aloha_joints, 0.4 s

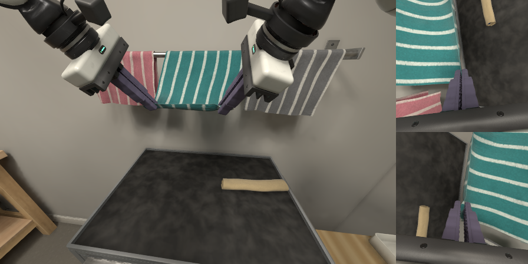R joints 117 20 -73 93 92 -81 -26, 495 45 1296, 50 42 -76, 80 12 59, 8. L joints 147 63 -105 110 109 -79 -38, 468 239 1297, 60 -26 -76, -80 -12 -59, 2. Torso joints 402. Base. Head 15 28. Camera 158 24 1400, 85 23 -47, 26 -97 0
[2.570, 1.100, -1.826, 1.927, 1.907, -1.375, -0.657, 0.02, 2.035, 0.356, -1.269, 1.625, 1.606, -1.422, -0.456, 0.06, 0.402, 0.000, 0.000, 0.000, 0.263, 0.488]

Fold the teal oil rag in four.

[2.630, 1.046, -1.765, 1.802, 2.141, -1.619, -0.625, 0.02, 2.107, 0.289, -1.191, 1.509, 1.826, -1.608, -0.409, 0.04, 0.402, 0.000, 0.000, 0.000, 0.262, 0.488]
